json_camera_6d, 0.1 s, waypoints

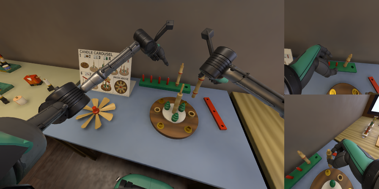R 278 -85 473, -7 13 99, 98 -15 9, 5, tips 15 33 124, 17 60 125, 6 45 63, -10 42 57, -22 41 52. L 125 -183 568, 62 49 62, 12 71 -69, 28, tips 15 -17 124, 15 -77 125, 6 -43 74, -10 -40 66, -22 -39 60. Base. Head 15 41. Camera 540, -3 -69 -72
{"right": {"position": [0.278, -0.085, 0.473], "rotation": [-0.161, -0.980, 0.115, 0.985, -0.151, 0.087], "gripper": 0.005, "thumb": [0.015, 0.033, 0.124], "index": [0.017, 0.060, 0.125], "middle": [0.006, 0.045, 0.063], "ring": [-0.010, 0.042, 0.057], "little": [-0.022, 0.041, 0.052]}, "left": {"position": [0.125, -0.183, 0.568], "rotation": [0.778, -0.502, -0.378, 0.123, 0.712, -0.692], "gripper": 0.028, "thumb": [0.015, -0.017, 0.124], "index": [0.015, -0.077, 0.125], "middle": [0.006, -0.043, 0.074], "ring": [-0.010, -0.040, 0.066], "little": [-0.022, -0.039, 0.060]}, "base": [0.000, 0.000, 0.000], "head": [0.255, 0.710]}

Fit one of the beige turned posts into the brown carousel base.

{"right": {"position": [0.272, -0.063, 0.450], "rotation": [-0.195, -0.974, 0.118, 0.975, -0.180, 0.129], "gripper": 0.000, "thumb": [0.018, 0.049, 0.118], "index": [0.018, 0.046, 0.120], "middle": [0.006, 0.045, 0.063], "ring": [-0.010, 0.042, 0.056], "little": [-0.021, 0.040, 0.053]}, "left": {"position": [0.125, -0.182, 0.568], "rotation": [0.778, -0.502, -0.377, 0.124, 0.712, -0.692], "gripper": 0.028, "thumb": [0.015, -0.017, 0.124], "index": [0.015, -0.077, 0.126], "middle": [0.006, -0.043, 0.074], "ring": [-0.010, -0.040, 0.065], "little": [-0.021, -0.039, 0.059]}, "base": [0.000, 0.000, 0.000], "head": [0.260, 0.695]}
